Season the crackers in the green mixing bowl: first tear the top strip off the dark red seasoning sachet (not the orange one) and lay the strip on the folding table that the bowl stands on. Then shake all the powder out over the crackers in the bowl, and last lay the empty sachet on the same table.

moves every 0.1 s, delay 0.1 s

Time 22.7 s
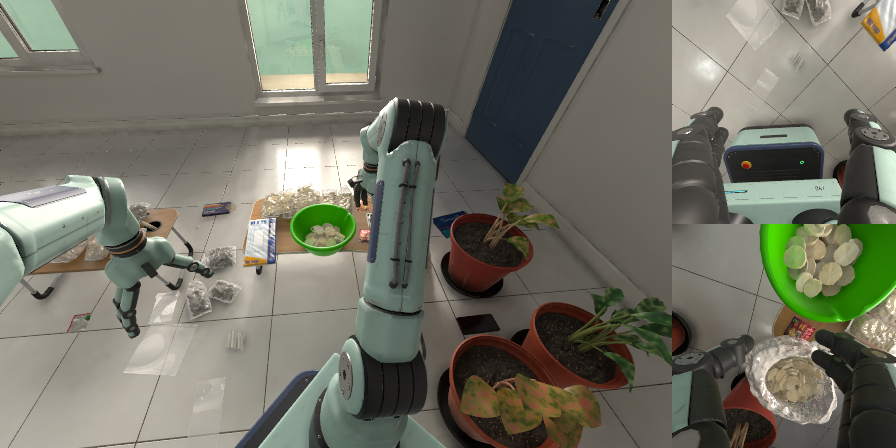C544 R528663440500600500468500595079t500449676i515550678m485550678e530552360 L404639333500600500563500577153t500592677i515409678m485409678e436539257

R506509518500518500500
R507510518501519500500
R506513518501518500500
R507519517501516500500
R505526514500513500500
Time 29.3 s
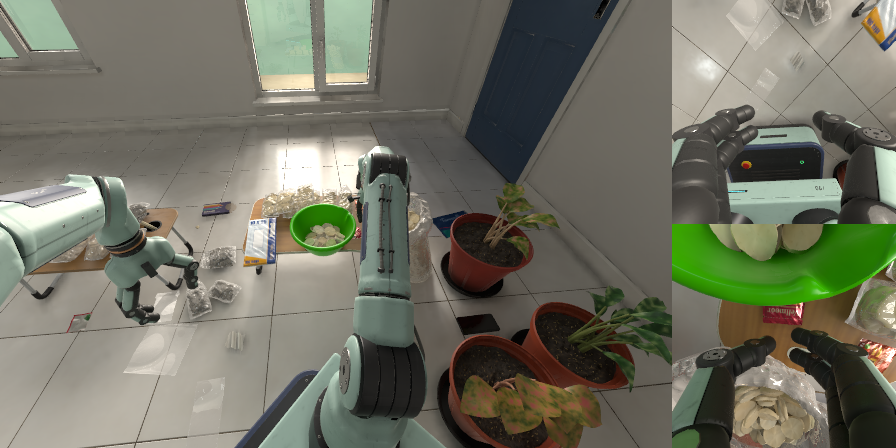C544 R530699463500600500476500597019t500478677i515518678m485519678e528589384 L404639333500600500563500577075t500550677i515452678m485452678e436539257

Rt500502499
Rt500504499i500498500m500499500
Rt500505500i500495500m500496500
Rt500505500
Rt500505500i500495500m500496500
Rt500505500i500495500m500496500
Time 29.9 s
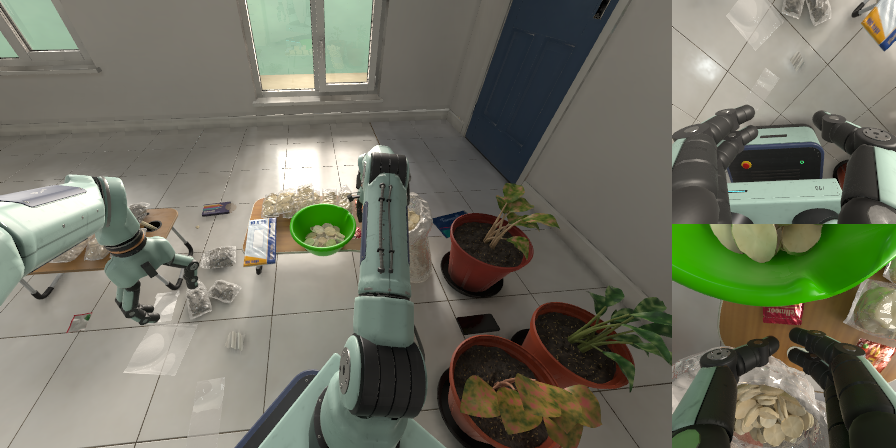C544 R530699463500600500476500597010t500483677i515515678m485516678e528589384 L404639333500600500563500577075t500550677i515452678m485452678e436539257

Rt500505500i500495500m500496500
Rt500505500i500495500m500496500
Rt500505500i500495500m500496500
Rt500505500i500495500m500496500
Rt500505500i500495500m500496500
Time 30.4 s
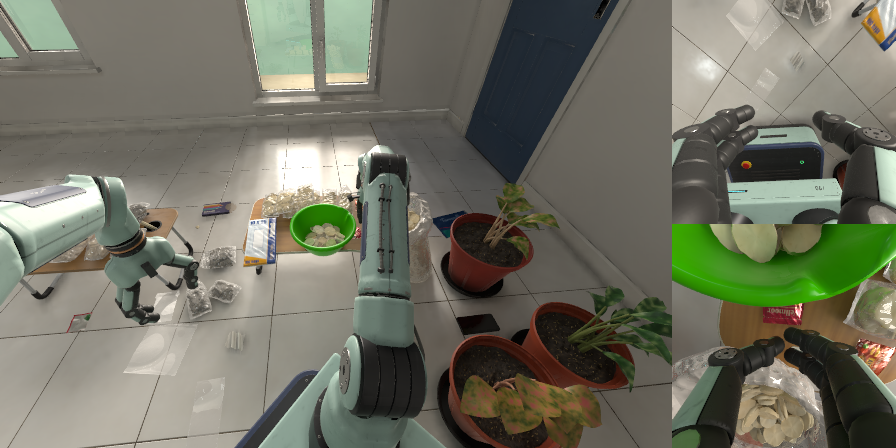C544 R530699463500600500476500597000t500490677i515508678m485510678e528589384 L404639333500600500563500577075t500550677i515452678m485452678e436539257

Rt500504500i500496500m500495500
Rm500495500
Rt500502499i500497499m500498500
Rt500508497i500493497m500496498
Rt500515493i500488494m500491495
Rt500521489i500483492m500486493
